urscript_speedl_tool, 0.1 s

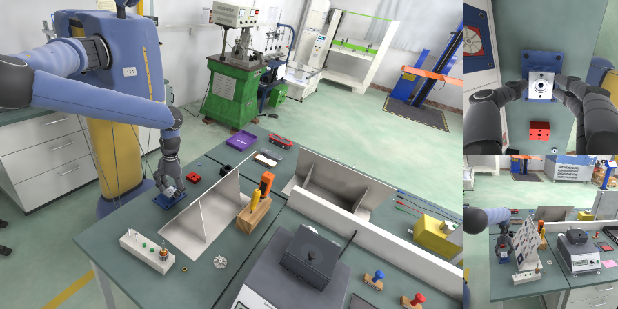R -157 774 787, 0 100 2, -83 -1 56, 49, tips 0 -36 176, 15 35 178, -15 36 179. Base. Camera 826, 9 57 82, 99 -15 0

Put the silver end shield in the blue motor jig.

speedl(in_tool([-0.004, 0.005, 0.000, 0.00, 0.00, 0.00]), a=5)
rq_move(159)
set_thumb([0.000, 0.000, 0.000])
set_index([0.000, 0.000, 0.000])
set_middle([0.000, -0.010, 0.000])
set_base([0.000, 0.000, 0.00])
